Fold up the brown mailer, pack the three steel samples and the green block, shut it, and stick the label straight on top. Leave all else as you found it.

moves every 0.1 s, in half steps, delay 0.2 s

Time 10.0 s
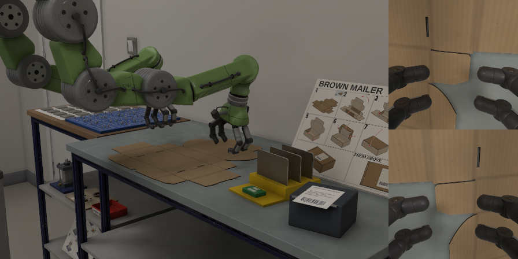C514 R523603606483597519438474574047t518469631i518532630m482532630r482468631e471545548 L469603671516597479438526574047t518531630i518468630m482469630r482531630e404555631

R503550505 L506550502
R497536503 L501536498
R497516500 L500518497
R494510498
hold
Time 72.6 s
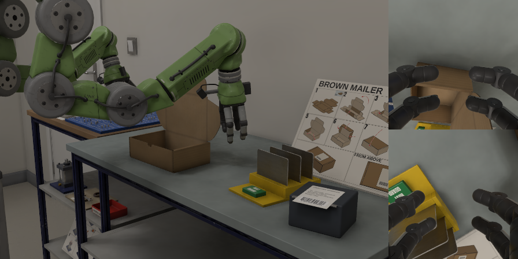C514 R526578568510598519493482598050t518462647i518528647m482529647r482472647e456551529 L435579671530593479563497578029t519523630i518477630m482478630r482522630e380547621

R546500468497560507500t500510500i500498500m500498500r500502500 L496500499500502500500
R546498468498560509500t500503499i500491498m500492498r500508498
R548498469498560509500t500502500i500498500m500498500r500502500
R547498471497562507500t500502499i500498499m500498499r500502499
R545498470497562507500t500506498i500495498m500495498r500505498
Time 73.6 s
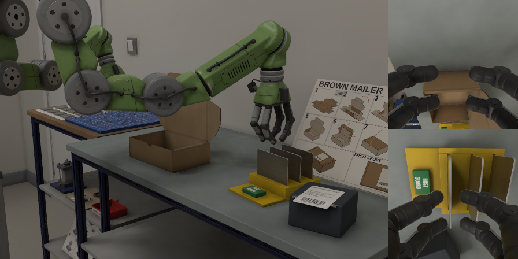C514 R550579553505600504584493554016t518482645i518515645m482515645r482486645e478546531 L432578675531592477575491566029t519523630i518477630m482478630r482522630e379545624

R496498499
hold
Lm500499500
Lt500505505i500495505m500494505r500505505
Lt500517513i500480515m500480515r500520515
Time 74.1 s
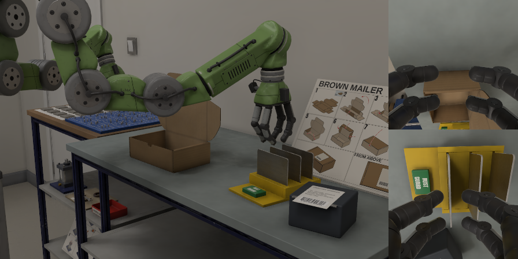C514 R549579553506600504584493554020t518482647i518518646m482518646r482482646e478546531 L432578675531592477575491566029t519523630i518477630m482478630r482522630e379545624

Lt500535517i500462517m500462517r500538517
Lt500543510i500458510m500458510r500543510
Li500473503m500473503r500528503
Lt500517498i500484498m500484498r500516498
Li500493499
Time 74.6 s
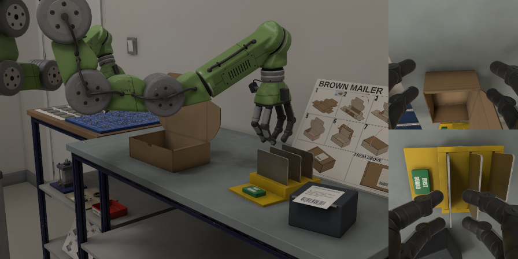C514 R549579553506600504584493554020t518482647i518518646m482518646r482482646e478546531 L432578675531592477575491566111t519564648i518436648m482436648r482564648e379545624

hold
Lr500502500
R498500499t500501500
R497516497i500499500m500499500
R497534497t500502500i500498500m500498500r500502500e491520498
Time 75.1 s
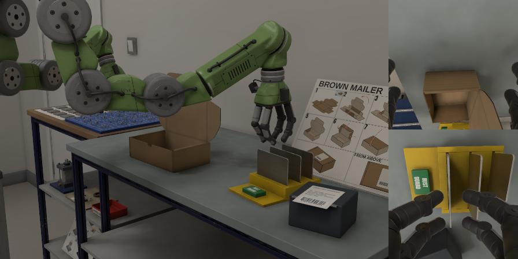C514 R550579553506600504584493554020t518482647i518518646m482518646r482482646e478546531 L432578675531592477575491566126t519574646i518426647m482426646r482574646e379545624

R496544499t500503499i500496499m500496499r500504499e488522496
R497542500t500502500i500499500m500499500r500501500e491526498 Le502498501
R497542497t500502500i500498500m500498500r500502500
R498538499t500504498i500494498m500494498r500506498
R498524499t500501500i500500501m500500501r500500501
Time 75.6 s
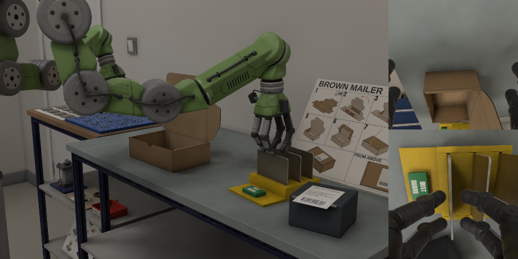C514 R549587553505600504584494554015t518485646i518516646m482515646r482485646e476551530 L432578675531592477575491566126t519574646i518426647m482426646r482574647e379545624

Rt500503499i500496499m500496499r500504499
Rt500498501i500502501m500502501r500498501
Rt500500501i500499501m500499501r500501501
Rt500503501i500497501m500497501r500503501
Ri500496500m500496500
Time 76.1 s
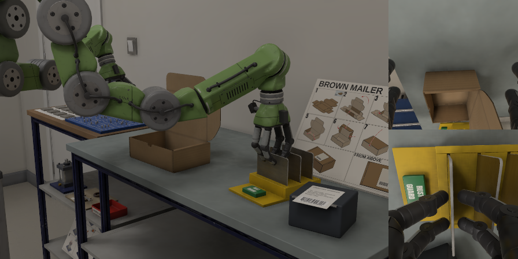C514 R549592553506600504584493554011t518487646i518513646m482513646r482487646e475554530 L432578675531592477575491566126t519574646i518426647m482426646r482574647e379545624

Rt500505500i500494500m500494500r500505500
Rt500505500i500495500m500495500r500506500
Rt500505500i500495500m500495500
Rt500502499i500496498m500496498r500504498
Rt500505497i500491495m500491495r500508495
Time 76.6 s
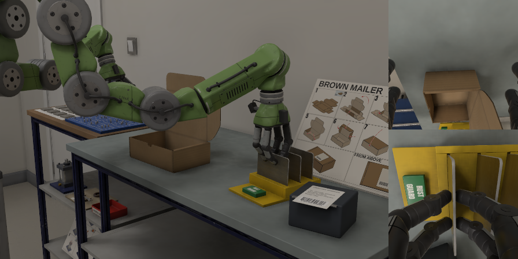C514 R549592553506600504584493554000t518492647i518508648m482508648r482492648e475554530 L432578675531592477575491566126t519574646i518426647m482426646r482574647e379545624

Rt500508495i500486493m500486493r500513493
Rm500487494
Rt500508496i500488494m500488494
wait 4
R497496497
hold
hold
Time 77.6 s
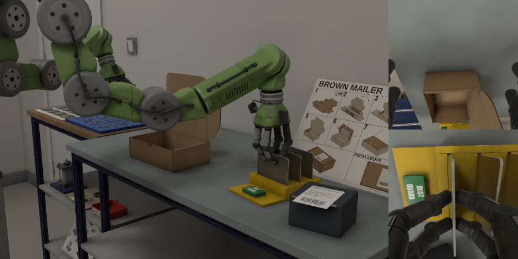C514 R549593553505600504584493554000t518493646i518507646m482507646r482493646e475554530 L432578675531592477575491566126t519574646i518426647m482426646r482574647e379545624

hold
R497472500 Lt500494500i500505500m500505500r500495500
R497448500501500498500 Lt500491500i500508500m500508500r500492500
R498422499503502497500e506454502 Lt500493501m500506501r500493501e502502501
R496410499502500494500 Lt500496502i500505502m500506502r500495502
R486400504506488489500 Lt500501500i500500499m500502500r500499500
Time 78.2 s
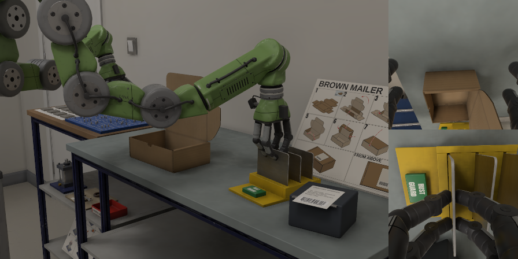C514 R549588553506600504584493554000t518493646i518507646m482507646r482492646e476552530 L432578675531592477575491566121t519569646i518431647m482431647r482569647e379545624

R473410511507474488500 Lt500496499i500505499m500506499r500494499
R458438520506456487500 Lt500491499i500509499m500508499r500492499
R446470528504444485500 Lt500490500i500511500m500510500r500491499
R441492532503436487500 Lt500491500i500511500m500510500r500490500
R439498533503434487500 Lt500494500i500506500m500506500r500489500
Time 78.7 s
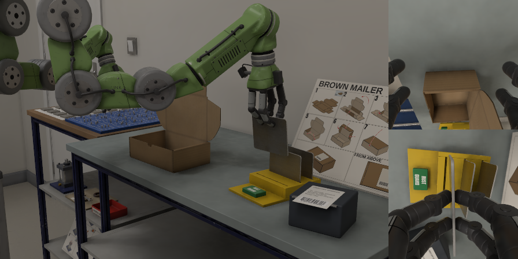C514 R544567556515598511569482570000t518493646i518507646m482507646r482492646e468544529 L432578675531592477575491566102t519559647i518441647m482441647r482559647e379545624

R441502532503434487500 Lt500495500i500504500m500504500r500490500
R441502532504434488500 Lt500494500i500506500m500506500r500495500
R444500531503434487500 Lt500493500i500510500m500510500r500496500
R442500533503436487500 Lt500492500i500511500m500511500r500493500
R442500533503436487500 Lt500492500i500510500m500510500r500491500
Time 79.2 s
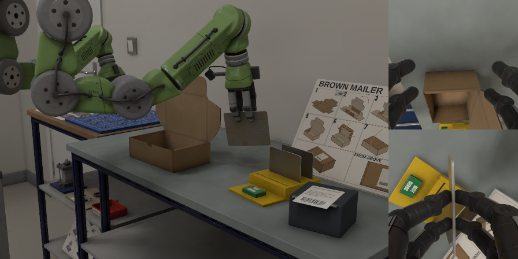C514 R530566564517596522522474594000t518493646i518507646m482507646r482492646e458548528 L432578675531592477575491566084t519550647i518450647m482450647r482547647e379545624

R441500532504436488500 Lt500493500i500506500m500506500r500494500
R441500535504434488500 Lt500493500i500505500m500505500r500495500
R437500539504436488500 Lt500494500i500505500m500505500r500493500
R433502551503440493500e482512506 Lt500491500i500505500m500505500r500495500
R427502564504446495500 Li500507500m500507500r500493500
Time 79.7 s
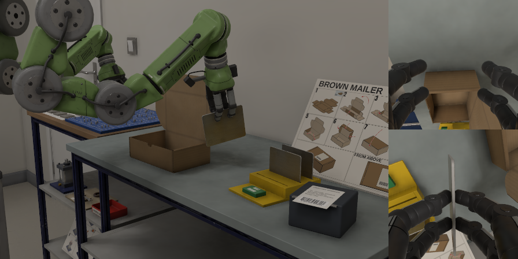C514 R514567574512593535459473587000t518493646i518507646m482507646r482492646e447550526 L432578675531592477575491566058t519537647i518463647m482463647r482538647e379545624

R428502578503460503500 Lt500495500i500510500r500494500
R432500587502478507500 Lt500493500i500507500m500507500r500492500
R437502590501490511500 Li500506500m500506500r500489500
R438502592501496514500 Lt500494500i500506500m500506500r500494500
R440502593502498517500 Lt500495500i500506500m500506500r500494500
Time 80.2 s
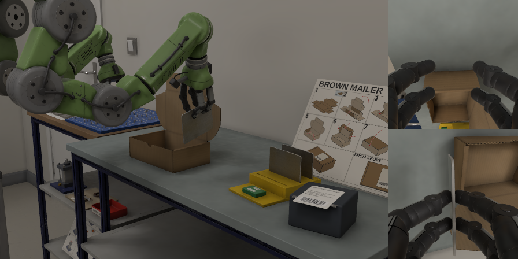C514 R496568593499592538431472567000t518493646i518507646m482507646r482492646e446552532 L432578675531592477575491566037t519527647i518474647m482472647r482528647e379545624

R440504593502500517500 Lt500498499i500503499m500503499r500497499
R443514593499500520500 Lt500494498i500507497m500508497r500491497
R447524591495500522500 Lt500498499i500502499m500503499r500497499
R450530591493500525500 Lt500496499i500506498m500506498r500494498
R455532584493502525500 Lt500494499i500509498m500509498r500492498
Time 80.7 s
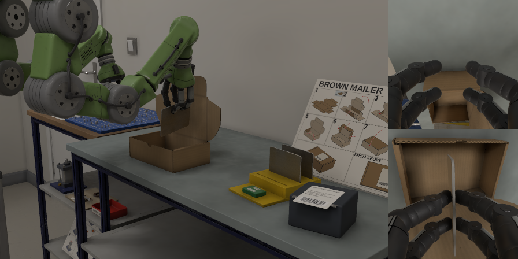C514 R481571618484592537434462565000t518493646i518507646m482507646r482492646e450554545 L432578675531592477575491566021t519519645i518482645m482481645r482517645e379545624

R473520553496502517500 Lt500493498i500510497m500510497r500491497
R490506518 Lt500504501i500495502m500495502r500506502
Lt500506502
Li500491503
R499496494 Lt500502501
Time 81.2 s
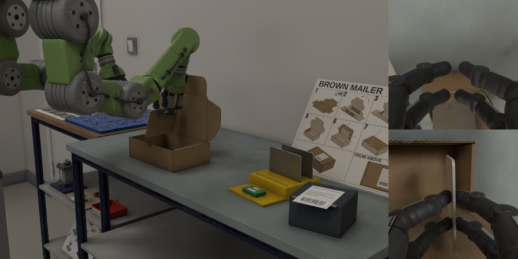C514 R473577633471590532440457567000t518493646i518507646m482507646r482492646e452554554 L432579675531592477575491566008t519514644i518489643m482488644r482511644e379545624

hold
R501500498
hold
hold
hold
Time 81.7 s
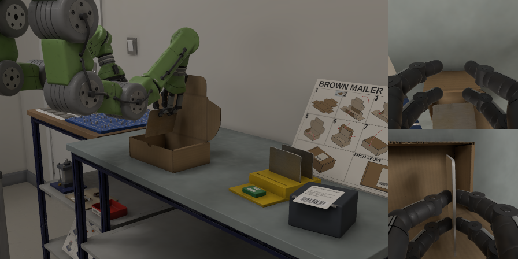C514 R473577632471590532440457567000t518493646i518507646m482507646r482492646e452554554 L431578675531592477575491566023t519520646i518480646m482480646r482519646e379545624

R499526494
R498558496e493526487
R498574496
R500568497
R502554494
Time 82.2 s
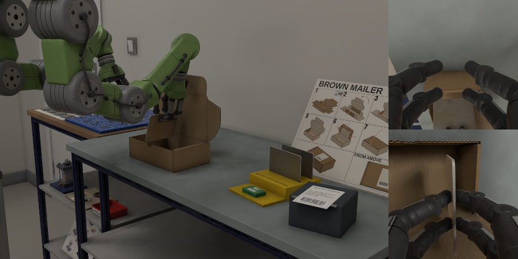C514 R473583632471590532440457568000t518493646i518507646m482507646r482492646e451557553 L431578675531592477575491566023t519520646i518480646m482480646r482520646e379545624

R505540491
R512528482
R521528471
R524538468
R523544472t500507497i500492497m500492497r500510496
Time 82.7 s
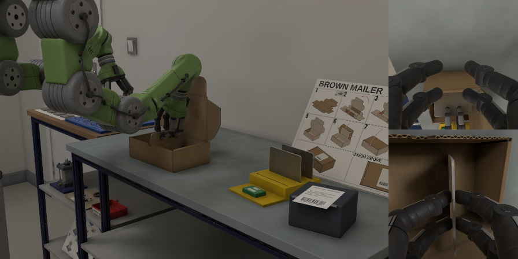C514 R475596631471590533440457567000t518493646i518507646m482507646r482493646e450562550 L432578675531592477575491566023t519520646i518480646m482480646r482520646e379545624

R513532484t500503498i500498499m500498499r500504498
R501520496498500499500t500501499i500501500m500501500r500501499
R493512502497500497500t500501499i500502501m500502501r500501499
R493512502495500496500t500503499r500502499
R495510503t500503498i500501500m500501500r500501498
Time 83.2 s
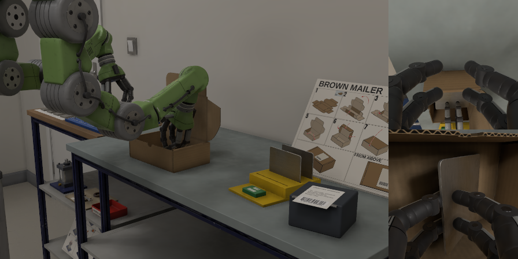C514 R479604626471590533440456567002t518489647i518507645m482507645r482489648e450565546 L432578675531592477575491566023t519520646i518480646m482480646r482520646e379545624

R495512503497500497500t500500499i500503500m500503500r500498499
R498524499t500494498i500510500m500511500r500491499
R505534491t500493498i500512500m500513500r500490499
R513526484t500494498i500512500m500512500
R516508480i500505500m500504500r500498500
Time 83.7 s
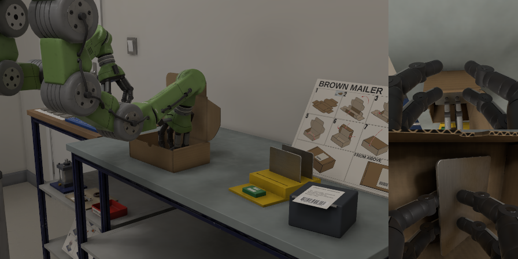C514 R478609626473591530439459568017t518482647i518515646m482515646r482484646e449567546 L432578675531592477575491566023t519520646i518480646m482480646r482520646e379545624

R519502474i500499500m500499500
R520502475t500501501i500492499m500492499r500504500
R514502483t500505500i500487497m500488497r500509498
Rt500506499i500487496m500487496r500511496
Rt500495502i500504501m500504501r500495501
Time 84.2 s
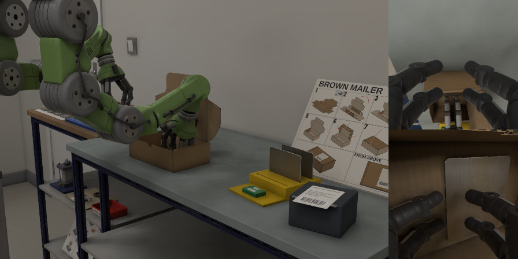C514 R482611622473591531439459568022t518482644i518520646m482520646r482482646e450567545 L431578675531592477575491566023t519520646i518480646m482480646r482520646e379545624

Rt500493503m500508503r500491503
Ri500509503
Rt500494502
R500476497497500497500t500494502
R500434497491500492500t500493502r500497501
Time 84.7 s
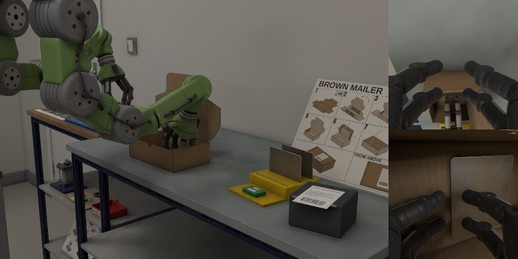C514 R482611622473591530439459568019t518484646i518519646m482519647r482482646e450567544 L431578675531592477575491566023t519520646i518480646m482480646r482520646e379545624

R500396497487500487500t500497501
R501382496486500486500t500501500r500499500
R512396476489500486500t500503499r500501500
R531426443494500485500
R548456415499500486500i500499500m500499500
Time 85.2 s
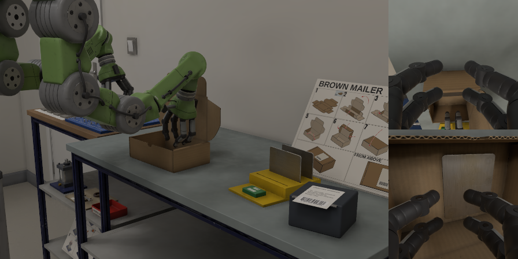C514 R483594621480595524437469571026t518478647i518520646m482520647r482479647e451560548 L432578675531592477575491566023t519520646i518480646m482480646r482520646e379545624

R558474403501500486500t500501500
R561480400503500487500t500502499i500497499m500497499r500504499
R562482398503500487500t500506498i500492497m500492497r500509497
R562482401503504487500t500501499i500498499m500498499r500503499
R563486404502512488500t500503500i500495499m500495499r500505499
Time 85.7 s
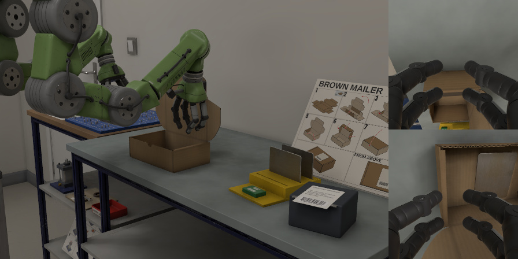C514 R497581599494597524434478572020t518481646i518518646m482518646r482482646e449554536 L432578675531592477575491566023t519520646i518480646m482480646r482520646e379545624

R569488412499526492500t500498502i500504502m500504502r500496502
R577490424498544496500
R580494439496558502500t500498501
R577496457495566506500
R571500467495568509500r500499500
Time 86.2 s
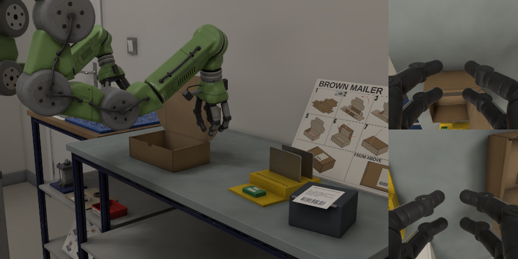C514 R513578579505597525446481582018t518483647i518516646m482516646r482484646e451555530 L431578675531592477575491566023t519520646i518480646m482480646r482520646e379545624

R565500471497568507500
R564498472497566507500
R564498472497566507500
R564498472497568507500
R564500472497568507500
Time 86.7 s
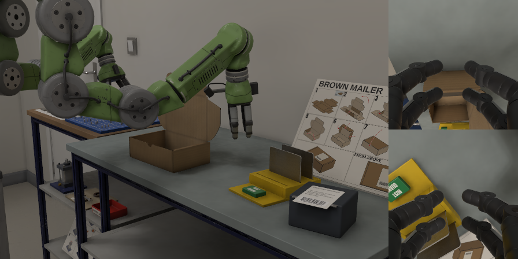C514 R531578570510598517503483598020t518482647i518518646m482518647r482482647e463553532 L432578675531592477575491566023t519520646i518480646m482480646r482520646e379545624

R565498473497568507500
R567498472497568507500
R564498472497566507500
R564498472498566509500
R549498478498552506500
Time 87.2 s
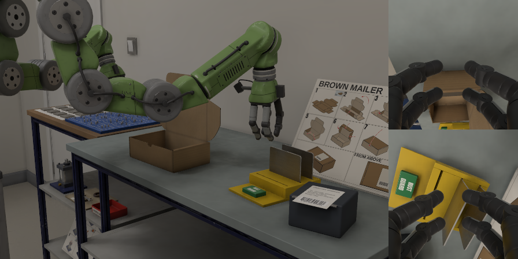C514 R549579563509599508559489580020t518482647i518518646m482518647r482482647e478550534 L432578675531592477575491566023t519520646i518480646m482480646r482520646e379545624

R524498489499528502500
R504498495
hold
hold
hold
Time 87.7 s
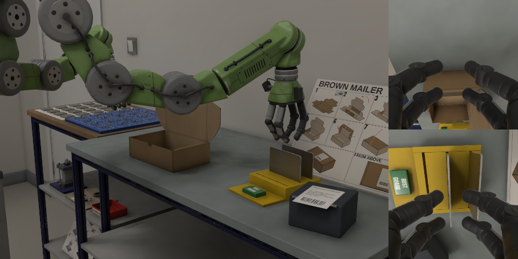C514 R559579558506600503584493553020t518482647i518518646m482518647r482482647e487546535 L432578675531592477575491566023t519520646i518480646m482480646r482520646e379545624

hold
R497500500
R496498502
hold
hold
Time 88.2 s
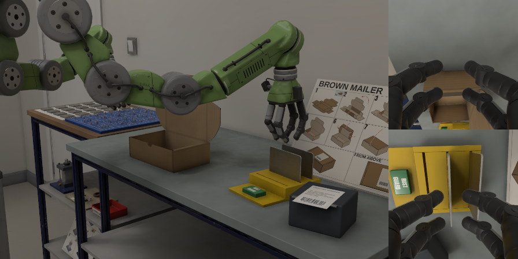C514 R559579558506600503584493554020t518482647i518518646m482518647r482482647e487546535 L432578675531592477575491566023t519520646i518480646m482480646r482520646e379545624

hold
R497518497
R497538497t500502500i500498500m500498500r500502500e494520498
R497546497t500504498i500495498m500494498r500506498e491520498
R497542497t500503500i500498500m500498500r500503500
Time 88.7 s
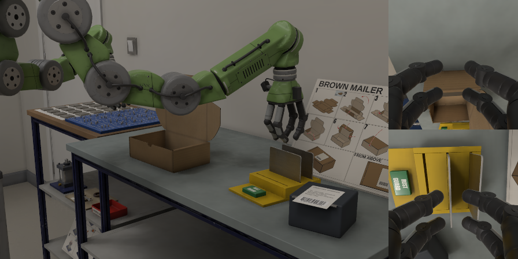C514 R558581559506600503584493554020t518482647i518518646m482518647r482482647e486548535 L432578675531592477575491566023t519520646i518480646m482480646r482520646e379545624

R497540497t500502499i500498499m500498499r500503499
R497538497t500504499i500494498m500494498r500506498
R498522499t501500500i500500501m500499500r500501500
Rt500503499i500497499m500496499r500504499
R497498500t500498501i500502502m500503502r500497502
